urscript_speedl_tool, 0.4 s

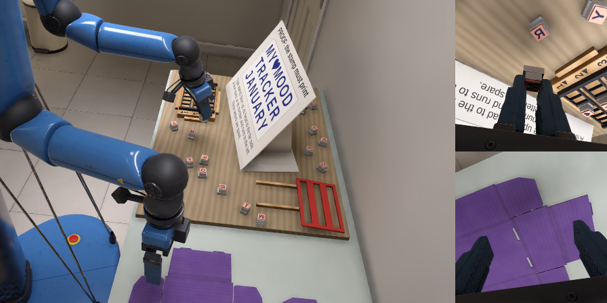R -40 712 470, 0 100 0, 22 0 98, 94. L 24 737 981, 29 94 17, -51 1 86, 17. Base. Camera 839, 8 67 74, 99 -12 0

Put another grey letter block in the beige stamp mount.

speedl(in_tool([0.000, 0.000, 0.000, 0.00, 0.00, 0.00]), a=5) # right
rq_move(0) # right
speedl(in_tool([-0.147, 0.192, 0.055, -0.55, 0.00, -1.52]), a=5) # left
rq_move(255) # left
set_base([0.000, 0.000, 0.000])
